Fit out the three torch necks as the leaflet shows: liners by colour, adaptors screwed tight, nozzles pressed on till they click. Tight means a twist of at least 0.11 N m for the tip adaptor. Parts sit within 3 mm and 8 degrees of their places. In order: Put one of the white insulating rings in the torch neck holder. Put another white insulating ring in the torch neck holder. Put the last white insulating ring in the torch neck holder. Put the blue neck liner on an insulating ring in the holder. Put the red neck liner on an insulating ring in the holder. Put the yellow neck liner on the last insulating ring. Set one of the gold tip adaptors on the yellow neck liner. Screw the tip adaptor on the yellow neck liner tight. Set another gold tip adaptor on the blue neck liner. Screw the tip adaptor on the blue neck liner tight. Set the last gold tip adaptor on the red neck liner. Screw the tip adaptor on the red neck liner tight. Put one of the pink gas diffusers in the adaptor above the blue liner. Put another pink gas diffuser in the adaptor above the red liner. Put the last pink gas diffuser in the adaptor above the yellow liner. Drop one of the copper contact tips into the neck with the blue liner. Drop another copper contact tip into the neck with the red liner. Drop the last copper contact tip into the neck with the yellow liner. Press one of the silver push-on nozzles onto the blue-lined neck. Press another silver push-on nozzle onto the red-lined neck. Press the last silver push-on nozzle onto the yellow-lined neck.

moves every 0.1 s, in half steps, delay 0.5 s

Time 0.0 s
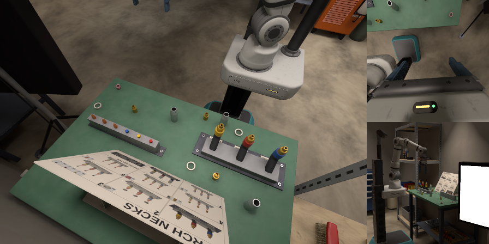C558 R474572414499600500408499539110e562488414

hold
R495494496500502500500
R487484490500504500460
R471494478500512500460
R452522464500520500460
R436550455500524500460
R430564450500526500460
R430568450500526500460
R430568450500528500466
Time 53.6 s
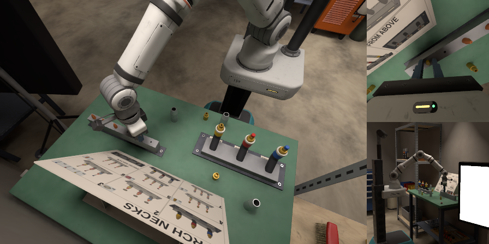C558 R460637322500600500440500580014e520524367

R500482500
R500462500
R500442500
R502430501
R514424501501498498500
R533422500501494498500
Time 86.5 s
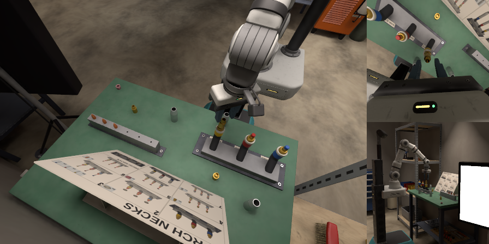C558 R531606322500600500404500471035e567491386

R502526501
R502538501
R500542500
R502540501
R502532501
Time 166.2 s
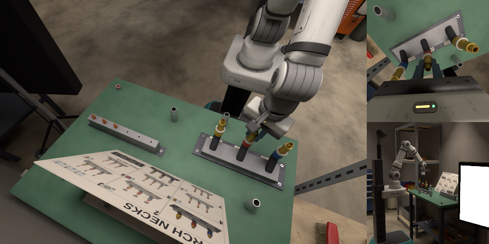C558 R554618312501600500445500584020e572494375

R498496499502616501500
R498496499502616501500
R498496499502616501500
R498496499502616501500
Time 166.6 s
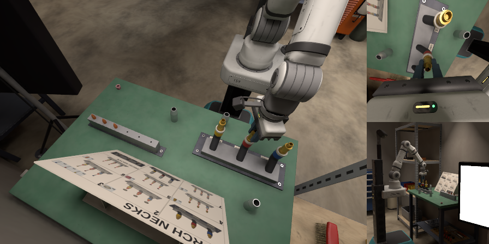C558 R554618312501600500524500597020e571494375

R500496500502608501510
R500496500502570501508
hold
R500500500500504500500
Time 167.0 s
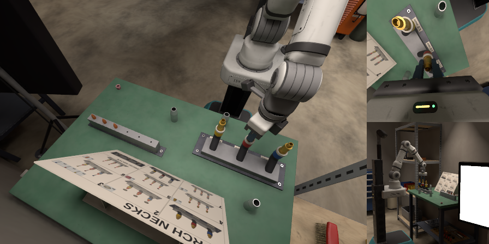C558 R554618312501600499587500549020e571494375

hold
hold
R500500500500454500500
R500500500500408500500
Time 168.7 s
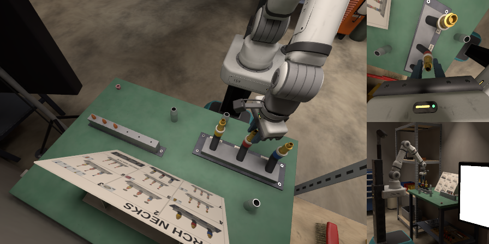C558 R554617312500600500474500596028e571494375

R500500500500386500500
R500500500501386498500
R500500500501384498500
R500500500500384500500
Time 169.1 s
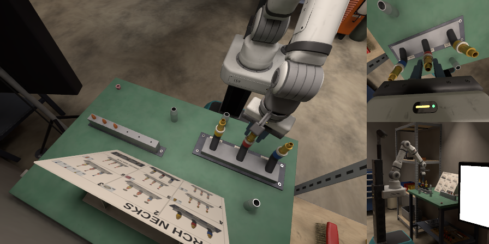C558 R554617312500600500411500546028e572494375

R500500500500384500500
R500498500500384500500
R500498500498384499500
R500500500498386499500
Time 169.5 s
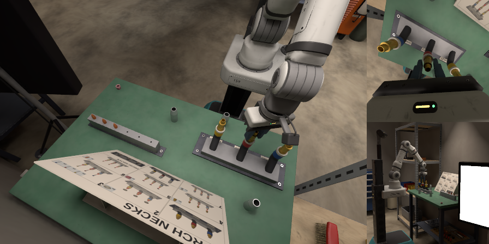C558 R554617312500600500406500466028e572494375

R500500500500386500500
R500500500500384500500
R500500500500384500500
R499498502500384500500
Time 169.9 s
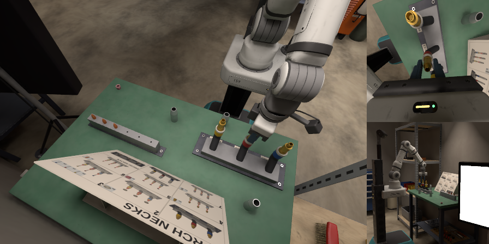C558 R554617312500600500461500408028e572494375

R500498500500392500500
R500500500500430500500
hold
hold
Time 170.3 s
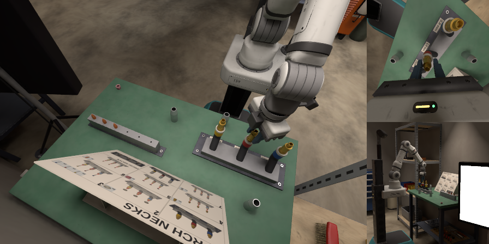C558 R554617312500600500541500409028e572494375

R500500500500500500472
hold
hold
hold
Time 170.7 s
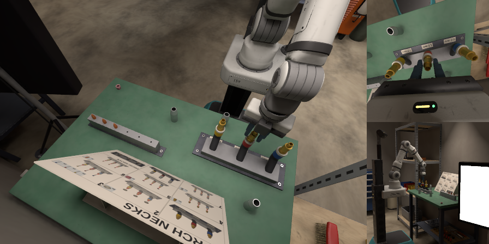C558 R554617312499600500586500449028e572494375

hold
hold
hold
hold
R500498500500546500500
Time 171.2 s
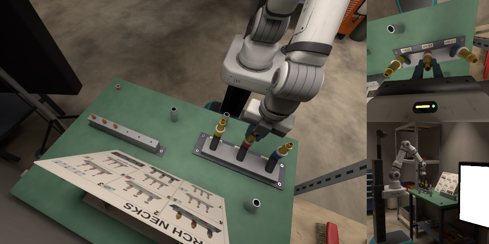C558 R554617312500600500586500449020e572494375

R500498500500592500500
R500498500500614500500
R501498498500614500500
R501498498500616500500
R501498498500616500500
R501498498499616502500
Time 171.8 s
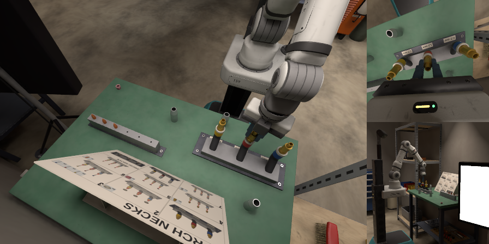C558 R554617312500600500567500425020e572494375

R501498498499616502500
R501498498500616500500
R502498497500614500500
R502498497500614500500
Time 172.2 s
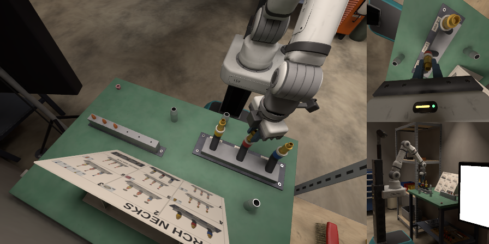C558 R554617312500600500491500400020e571494375

R502498497500616500500
R501498496500616500500
R501498496500616500500
R500498497500616500500
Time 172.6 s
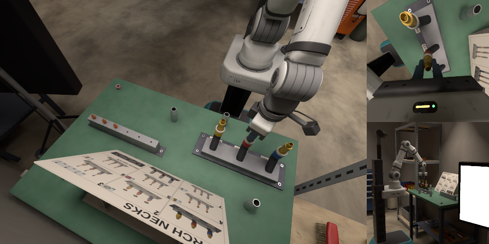C558 R554618312500600500421500439020e572494375

R500498497499616502500
R500498497500616503500
R500498497502616501500
R500498497500614500500
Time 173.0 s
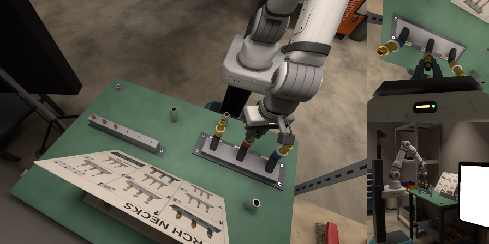C558 R554618312500600500401500516020e572494375

R500498497500614500500
R500498497499616502500
R498496499500616503500
R498496499502616501500
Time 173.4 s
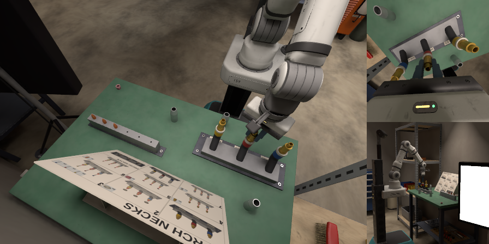C558 R554618312500600500445500583020e572494375

R498496499500616500500
R498496499500616500500
R498496499500616500500
R498496499500616500500
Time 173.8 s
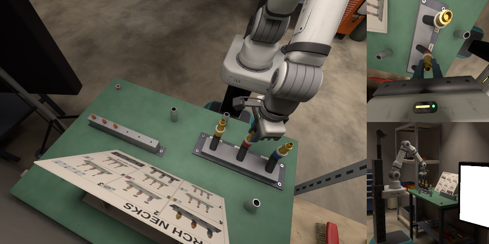C558 R554618312500600500523500597020e572494375

R500496500502608501510
R500496500502570501508
hold
hold
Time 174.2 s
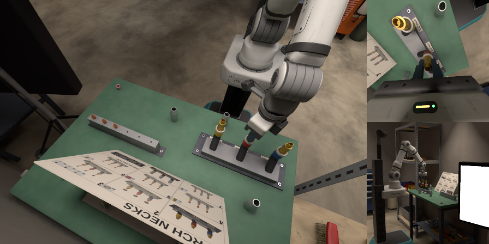C558 R554618312501600500587500549020e571494375

R500500500500500500500
hold
hold
R500500503
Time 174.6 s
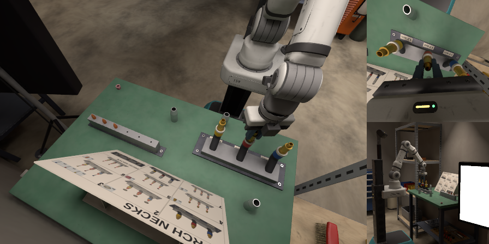C558 R554617312500600500600500499028e572494375

hold
R500500500500492500500
R500500500500454500500
R500500500500412500500
R500498500498390499500
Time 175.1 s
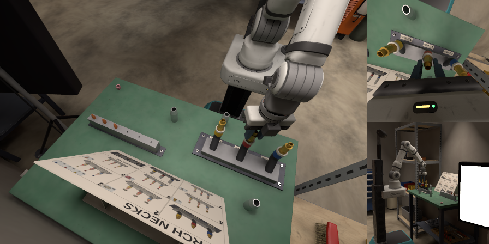C558 R554617312500600500600500499028e572494375

R500498500498384499500
R500500500500384500500
R500500500500384500500
R500500500501384498500
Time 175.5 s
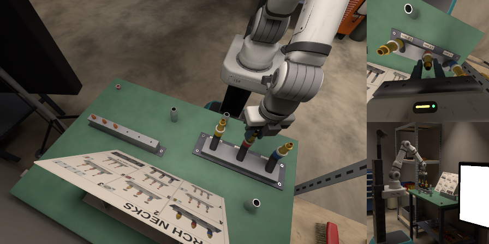C558 R554617312500600500598500520028e572494375

R499498502501384498500
R500500500500386500500
R502500501500386500500
R502500501500384500500
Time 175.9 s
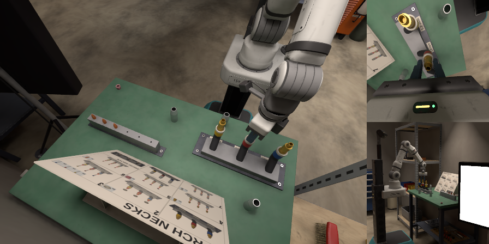C558 R554617312500600500552500585028e572494375

R500500500500384500500
R500500500501384498500
R500500500501384498500
R500498500498384499500
